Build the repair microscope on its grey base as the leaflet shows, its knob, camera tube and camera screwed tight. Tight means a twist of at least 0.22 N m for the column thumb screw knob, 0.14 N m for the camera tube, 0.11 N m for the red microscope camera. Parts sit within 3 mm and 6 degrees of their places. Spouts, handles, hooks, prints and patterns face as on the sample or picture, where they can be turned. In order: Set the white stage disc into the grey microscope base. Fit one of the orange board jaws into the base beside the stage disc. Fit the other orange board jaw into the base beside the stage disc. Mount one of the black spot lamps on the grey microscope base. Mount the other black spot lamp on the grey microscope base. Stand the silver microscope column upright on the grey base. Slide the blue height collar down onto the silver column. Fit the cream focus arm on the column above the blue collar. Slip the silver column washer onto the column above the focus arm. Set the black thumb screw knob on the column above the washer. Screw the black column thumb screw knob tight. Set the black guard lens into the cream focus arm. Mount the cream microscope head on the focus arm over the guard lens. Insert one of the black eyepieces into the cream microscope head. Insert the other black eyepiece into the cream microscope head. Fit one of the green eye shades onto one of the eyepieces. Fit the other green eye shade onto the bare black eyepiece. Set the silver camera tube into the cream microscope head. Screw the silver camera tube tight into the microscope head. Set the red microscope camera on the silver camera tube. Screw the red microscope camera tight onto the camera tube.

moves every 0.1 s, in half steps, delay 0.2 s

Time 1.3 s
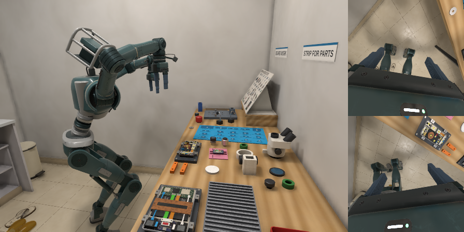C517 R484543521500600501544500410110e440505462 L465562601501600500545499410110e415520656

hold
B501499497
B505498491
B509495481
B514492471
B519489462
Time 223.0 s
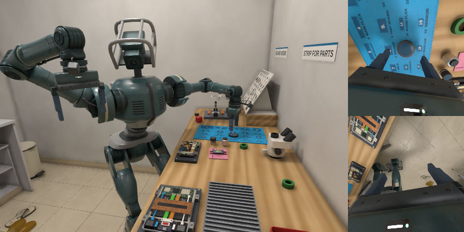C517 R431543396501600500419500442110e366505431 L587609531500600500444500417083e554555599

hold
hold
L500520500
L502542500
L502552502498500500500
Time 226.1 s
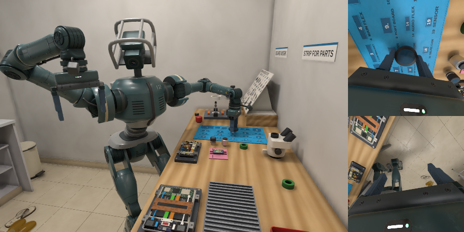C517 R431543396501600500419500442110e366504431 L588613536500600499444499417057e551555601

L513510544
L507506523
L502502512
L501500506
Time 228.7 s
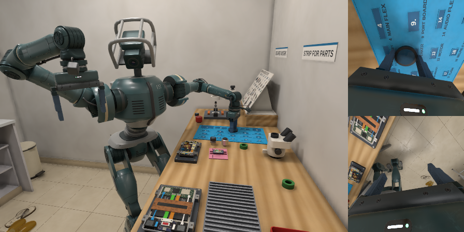C517 R431543396501600500419500442110e366504431 L592622550500600499444499417060e543556606

hold
hold
L500488500e498508500
L500472502
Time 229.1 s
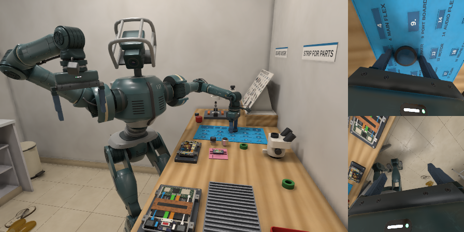C517 R431543396501600500419500442110e366504431 L592622550500600499444499417074e543556606

L500456500
L500448500500500500508
L500454500
L498466502
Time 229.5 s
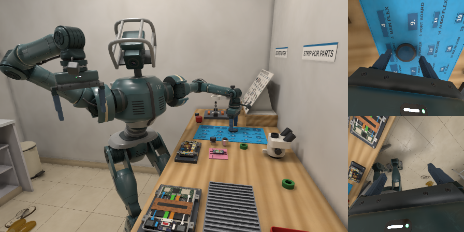C517 R431543396501600500419500442110e366504431 L592615550500600499444499417075e542557607

L498480500
L500490500502500500500
hold
L500498500
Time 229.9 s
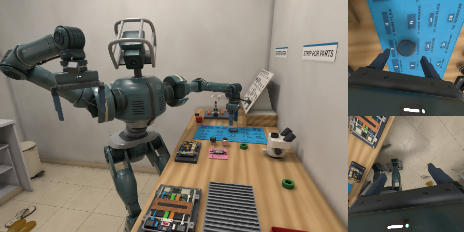C517 R431543396501600500419500442110e366504431 L592609550500600499444499417083e542556607

hold
hold
hold
L500522500e498510500
L500542500498500500500
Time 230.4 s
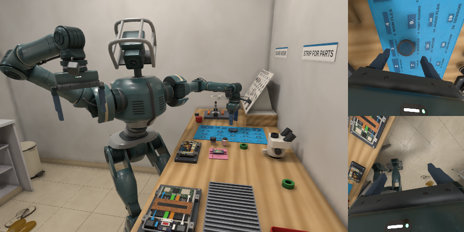C517 R431543396501600500419500442110e366504431 L592608550500600500444500417083e542556607

L500552500
L500550500
L500542500
L500530500
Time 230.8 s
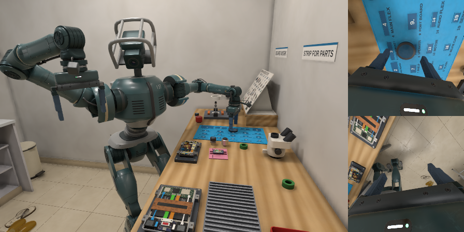C517 R431543396501600500419500442110e366504431 L592615550500600499444499417083e542557607

L500514500
hold
hold
L500502500500500500460
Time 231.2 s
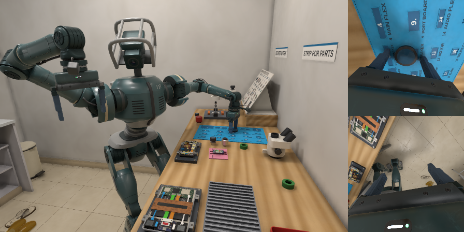C517 R431543396501600500419500442110e366504431 L592622550500600499444499417083e543556606

L500502500500500500460
L500502500500500500460
L500500498500500500460
L500500498500500500460
L500500498498500500460
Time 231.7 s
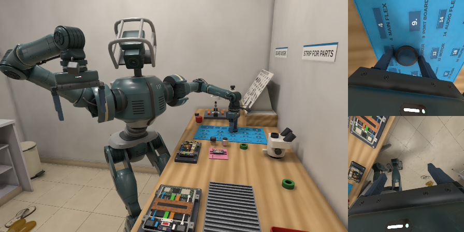C517 R431543396501600500419500442110e366504430 L592622550500600500444500417065e542556607

L500500500498500500490
L500500500500500500490
L500502500500500500490
hold
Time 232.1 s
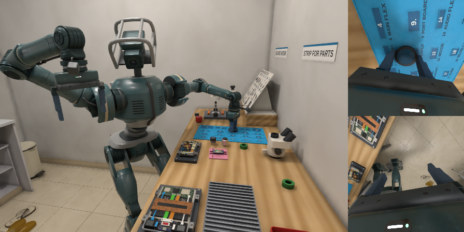C517 R431543396501600500419500442110e366504431 L592622550500600499444499417057e542556607

hold
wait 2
L500484500
L499466496e498506500
L494456481e507508494
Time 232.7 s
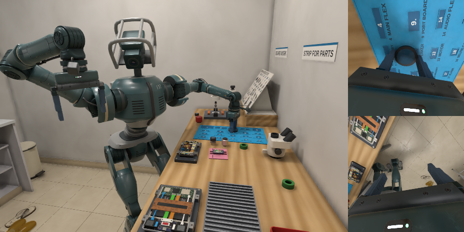C517 R431543396501600500419500442110e366504431 L592622550500600499444499417057e543556606

L489460459502500500500
L484480434504500501500
L479502421504500501500
L482512432
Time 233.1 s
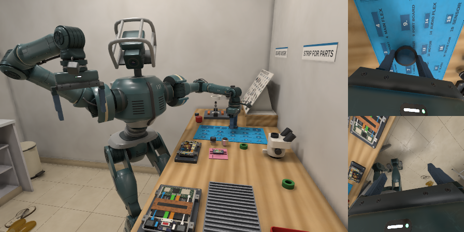C517 R431543396501600500419500442110e366504431 L590614544501600500444500417057e544557606

L489510457502500500500
L493504477
L497502486
hold
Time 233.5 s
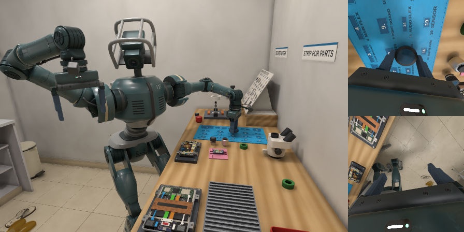C517 R431543396501600500419500442110e366504431 L587615532500600502444502417057e554555599

L500500498
hold
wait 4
L500514500
L500528500
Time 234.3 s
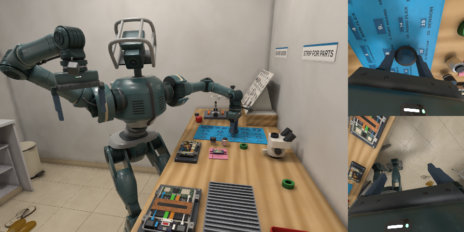C517 R431543396501600500419500442110e366504431 L587616531500600502444502417057e555554598

L500530500
L500522500
L500514500
L500510500
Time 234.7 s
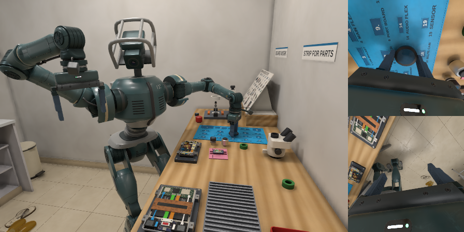C517 R431543396501600500419500442110e366504431 L587620531500600502444502417057e556554597

L500506500
hold
hold
L500502500
